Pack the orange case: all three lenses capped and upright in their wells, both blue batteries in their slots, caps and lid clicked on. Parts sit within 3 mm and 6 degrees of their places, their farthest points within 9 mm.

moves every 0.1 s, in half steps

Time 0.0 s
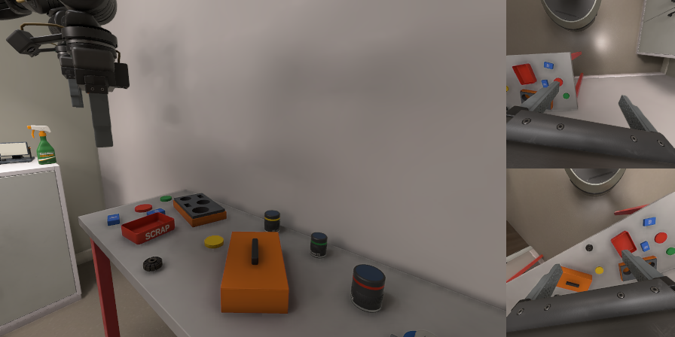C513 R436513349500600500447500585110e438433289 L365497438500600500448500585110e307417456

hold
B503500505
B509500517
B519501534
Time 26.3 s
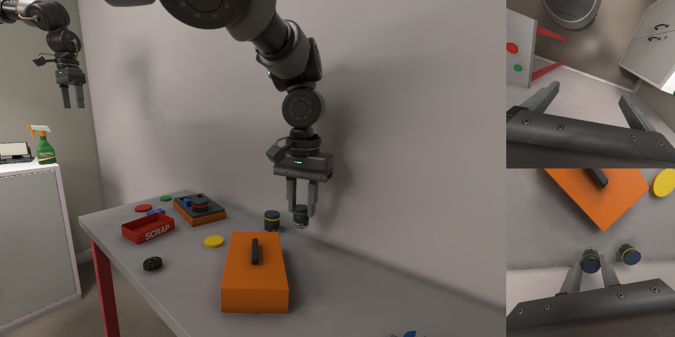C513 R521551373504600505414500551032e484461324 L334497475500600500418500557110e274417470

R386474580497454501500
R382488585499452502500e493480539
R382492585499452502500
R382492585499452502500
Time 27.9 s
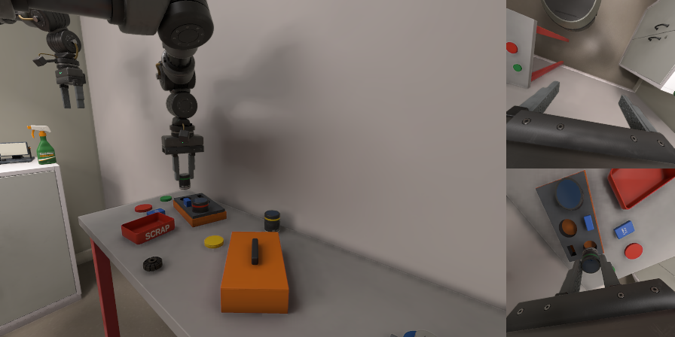C513 R445550428497600505415500447032e465456371 L334497475500600500418500557110e274417470

hold
R500500500
hold
hold
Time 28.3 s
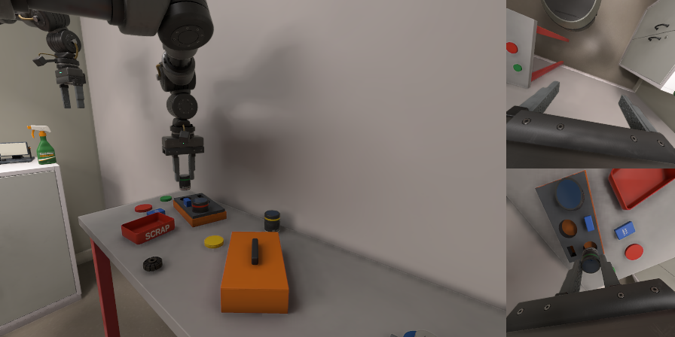C513 R445550428497600505415500448032e464456371 L334497475500600500418500557110e274417470

R500512500502500501500
R500526500
R500536500502500501500
R500536500
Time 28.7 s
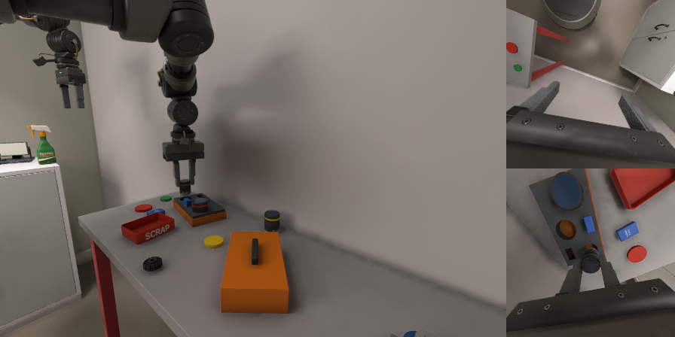C513 R445556428496600506415500448032e465459371 L334497475500600500418500557110e274417470

R500530500
R498522499
R498520499
R500522500
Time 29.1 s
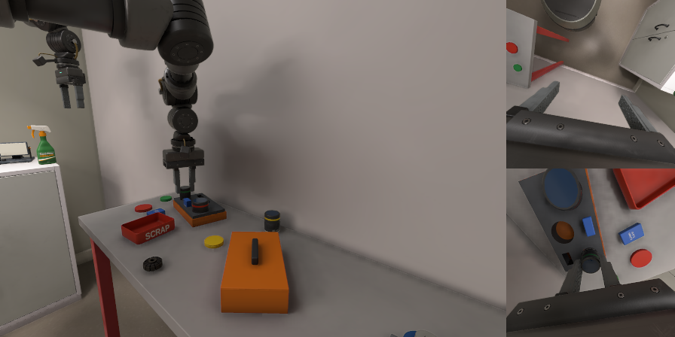C513 R445560428496600506415500447032e464463371 L334497475500600500418500557110e274417470

R500524500
R500522500
R500516500
R500508500
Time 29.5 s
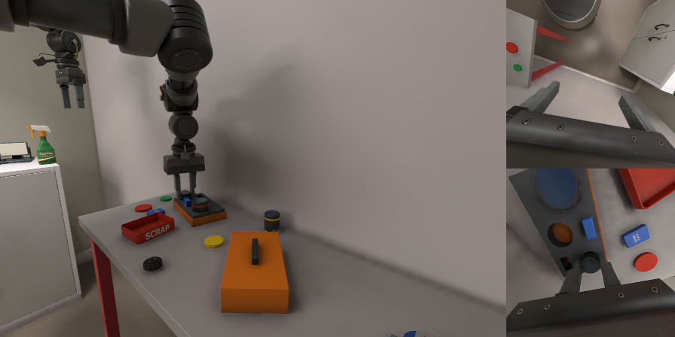C513 R445564428496600506415500447032e464466372 L334497475500600500418500557110e274417470

hold
hold
R500500500
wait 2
R500500500500500500510
R500500500500500500509
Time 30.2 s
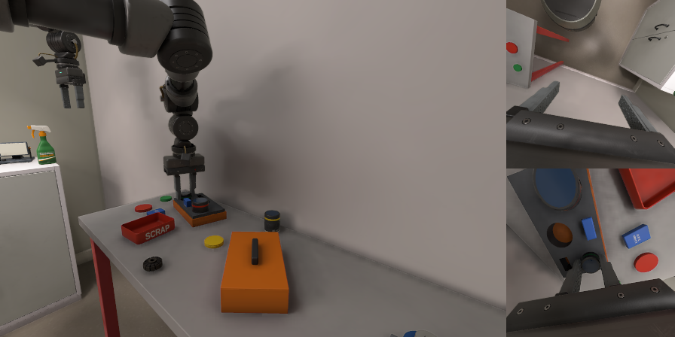C513 R445565428496600506415500447038e464466372 L334497475500600500418500557110e274417470

hold
hold
R500496500500500500505
R500488500
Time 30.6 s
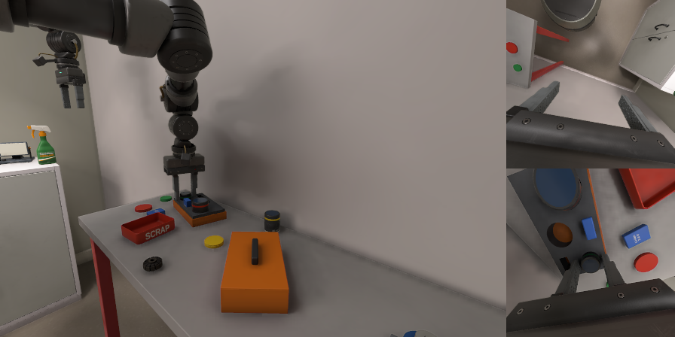C513 R445564428496600506415500447041e464466372 L334497475500600500418500557110e274417470

R498476499500494500500e502476501
R497460497497486501500
R494456495493468506500
R487462490489448510500
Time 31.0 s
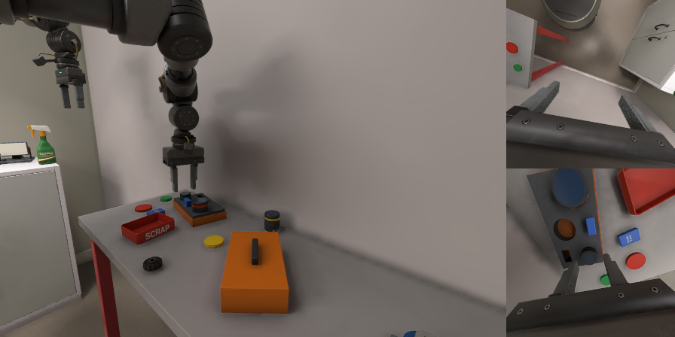C513 R444557427493600503423496436046e464461372 L334497475500600500418500557110e274417470

R482476485487432514500
R479486479489428515500
R473496477490426517500
R473504477493426521500e478486523
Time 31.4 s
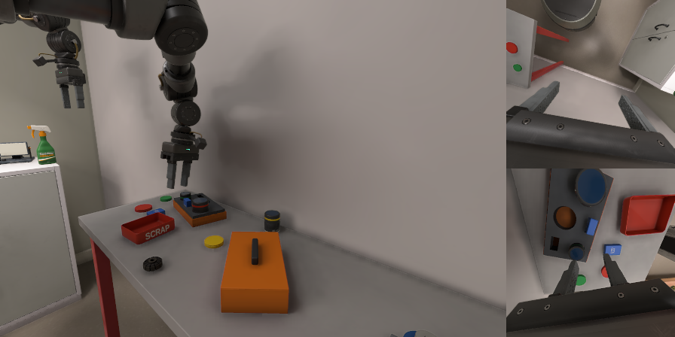C513 R440555423485598490463485408046e460457376 L334497475500600500418500557110e274417470

R473508477494426523500
R475510478495426526500
R475512478496428529500
R475514478497428531500e477520527
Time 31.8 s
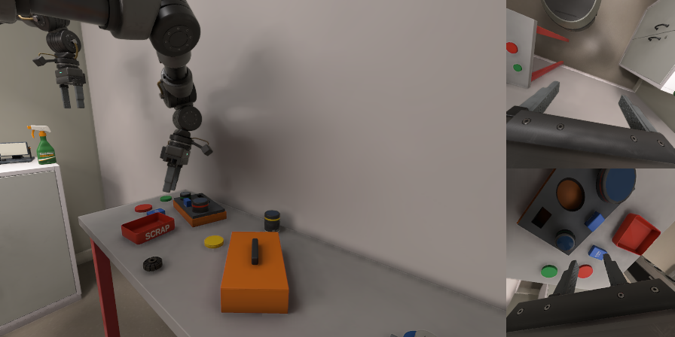C513 R435557419475594476514479403046e455456381 L334497475500600500418500557110e274417470

R477514478500430533500e479530521
R478516481502432534500e475536521
R483518484503434537500e470536528
R484524486502434538500e458536534
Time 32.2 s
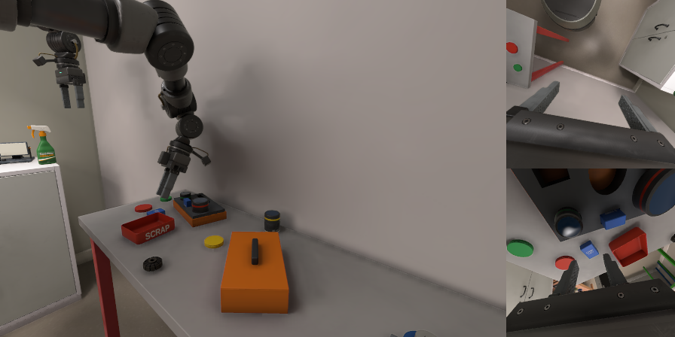C513 R431560415467587464559490420046e451462386 L334497475500600500418500557110e274417470

R491522491505446533500e459530532 Le500500500
R495518496503466521500e469522523
R499510497502484510500e482514510
hold
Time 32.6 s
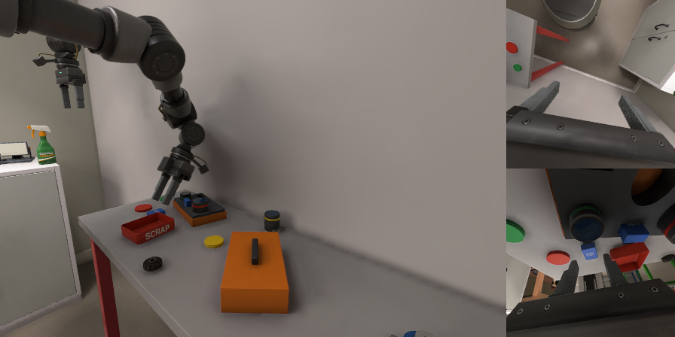C513 R430564414464583458576500435046e444467391 L334497475500600500418500557110e274417470

hold
hold
hold
R500512500
R500526500
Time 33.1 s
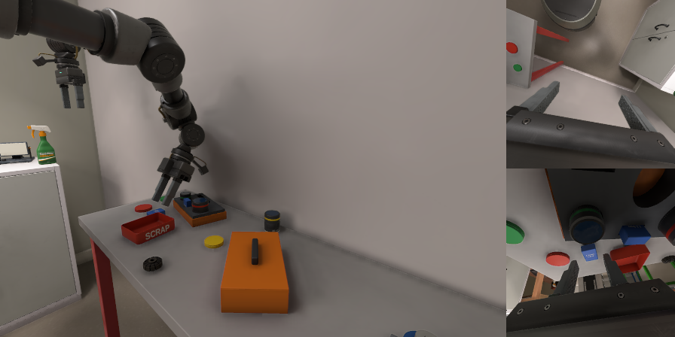C513 R430565414464584458576500435046e444468391 L334497475500600500418500557110e274417470

R500534500
R498532499502502501500
R500524500
R501516498501500498476e496524498
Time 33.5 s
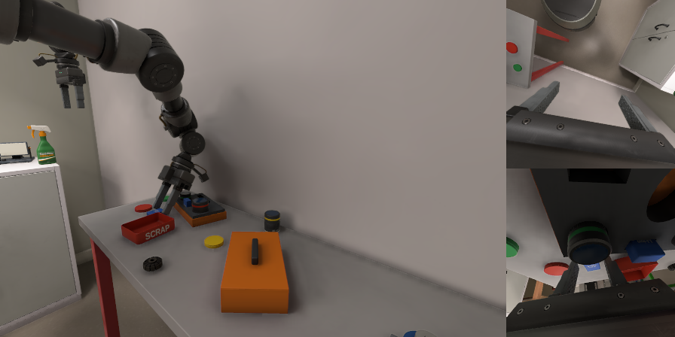C513 R430571414464584459575500434046e443473391 L334497475500600500418500557110e274417470

Re494514504
R499502502500500500500
hold
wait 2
R501498498500500500493
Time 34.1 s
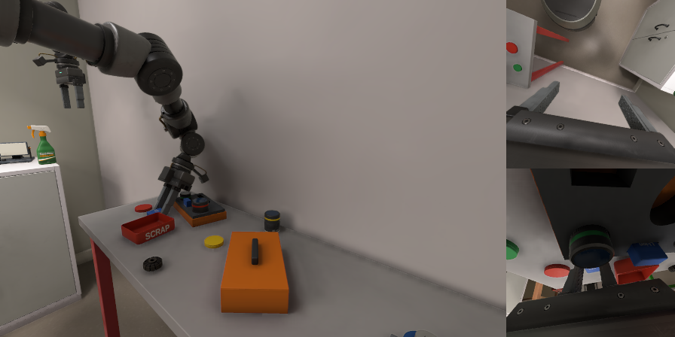C513 R430571415464584459575500434027e442475391 L334497475500600500418500557110e274417470

R501492498500500500504
R501482498502500496500
R504464502510502483500
R506446505523504464500
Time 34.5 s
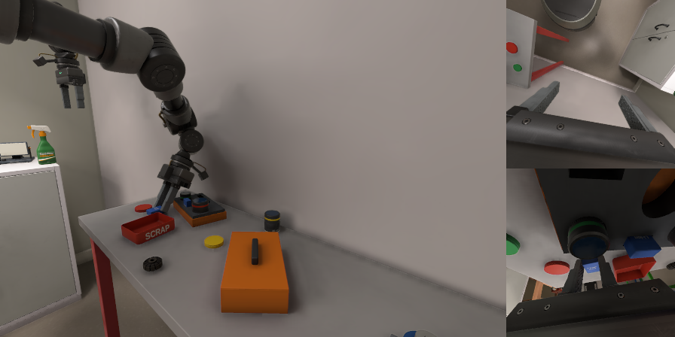C513 R430569414467586461575498434027e446472389 L334497475500600500418500557110e274417470

R511432514534506450500
R510430522542506442500
R507430532545508441500
R504436539543508445500
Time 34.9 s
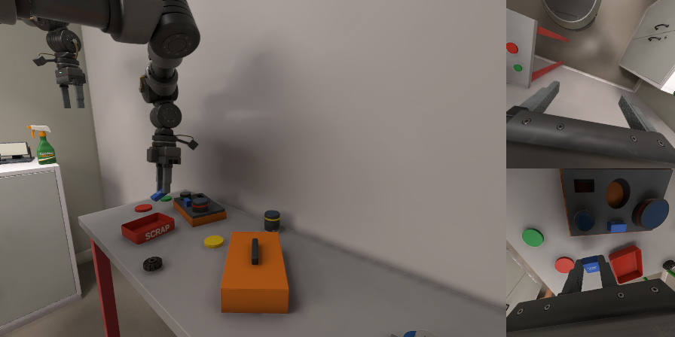C513 R432555418501599486570489429027e455456381 L335497475500600500418500557110e274417470

R504450535535506457500
R503468523525504470500
R501484512514502484500
hold
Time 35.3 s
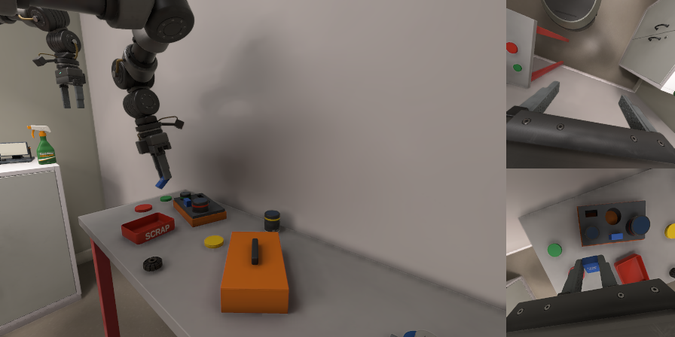C513 R433548424523597504564488425027e452449383 L334497475500600500418500557110e274417470

hold
hold
B499500500
B490500500
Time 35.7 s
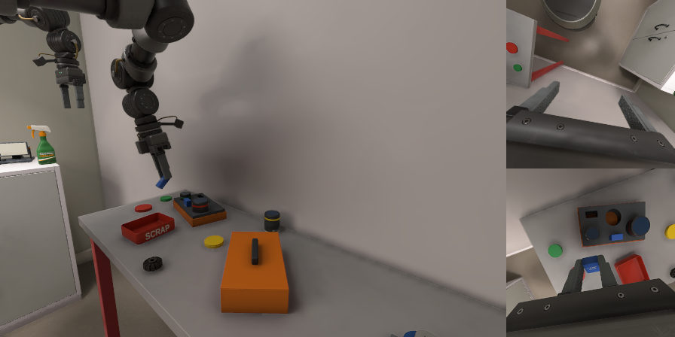C513 R433548423523597504564488425027e452449383 L334497475500600500418500557110e274417470

B476500500
B464500500
B464500499
B473500499
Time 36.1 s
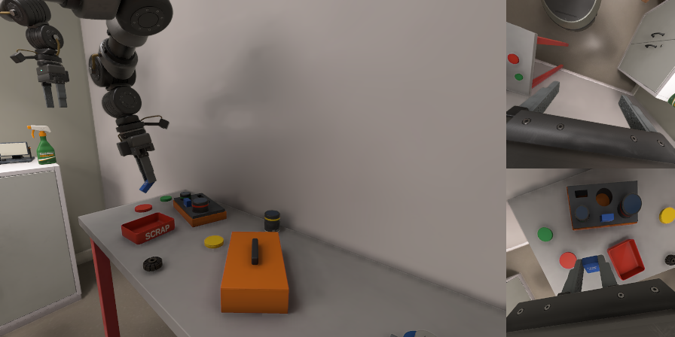C513 R424547411524597505564488424027e445450373 L326496463500600500418500557110e267417460

hold
hold
hold
hold
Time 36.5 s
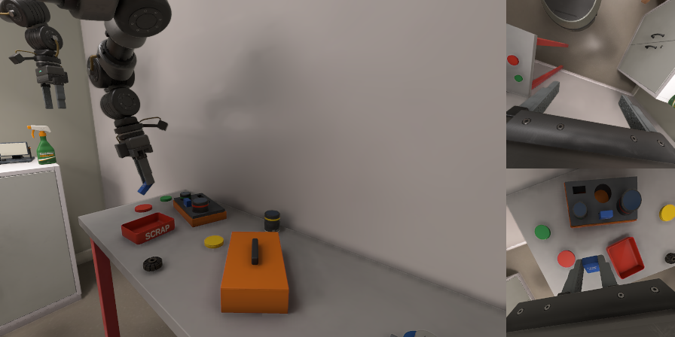C513 R425549412523597504564488424027e443450370 L327498464499600499418500558110e266417457

hold
hold
hold
hold
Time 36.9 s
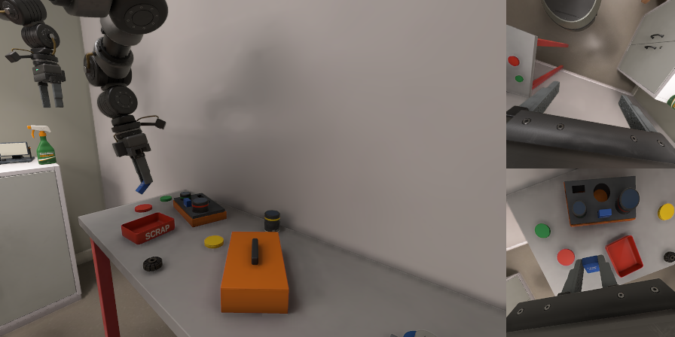C513 R424548411523597504564488424027e443449370 L326497463500600500418500558110e266417457

hold
hold
hold
R512498508505500494500
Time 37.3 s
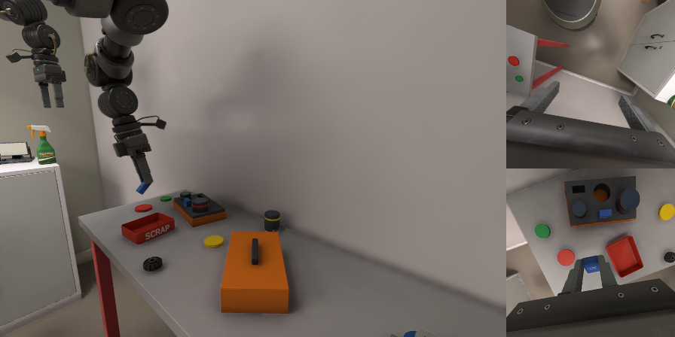C513 R424548411523597504564488424027e443449370 L326497463500600500418500557110e266417457

R529498522514502484500
R558498542527504470500
R580494556539506458500
R596492568549506450500
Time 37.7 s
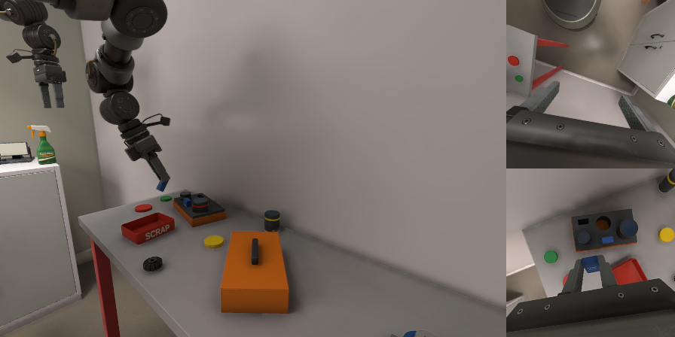C513 R436547419543588521560490420027e442450372 L326497463500600500418500558110e266417457

R603490573553504447500
R597496571552504449500e477540522
R583502560546502457500e478548523
R551508539533500471500e483542518
